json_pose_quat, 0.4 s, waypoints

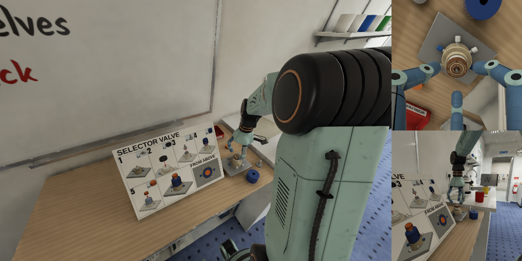R 328 -247 105, 0 1 -100, 1 100 1, 51, tips 0 -33 146, 29 17 146, -29 17 146. Base. Camera 49 167 609, 67 -39 -63, -50 -86 0
{"arm": {"position": [0.328, -0.247, 0.105], "rotation": [0.001, -0.007, -1.000, -0.004], "gripper": 0.051, "thumb": [0.000, -0.033, 0.146], "index": [0.029, 0.017, 0.146], "middle": [-0.029, 0.017, 0.146]}, "base": [0.000, 0.000, 0.000]}

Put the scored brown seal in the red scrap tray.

{"arm": {"position": [0.328, -0.247, 0.089], "rotation": [0.000, -0.007, -1.000, -0.005], "thumb": [0.000, -0.034, 0.146]}}
